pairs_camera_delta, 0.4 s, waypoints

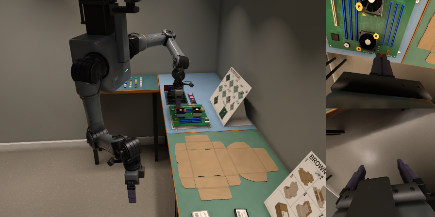R -118 336 1119, 1 90 44, -4 44 -90, 94. L 96 -21 1766, 2 89 45, 6 44 -89, 6. Base. Camera 897, -1 -90 -45

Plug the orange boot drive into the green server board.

R: position x=+0 y=+0 z=+0 | L: position x=-16 y=+64 z=-10 rotation rx=-0.2 ry=+0.0 rz=+0.0 grip=-6
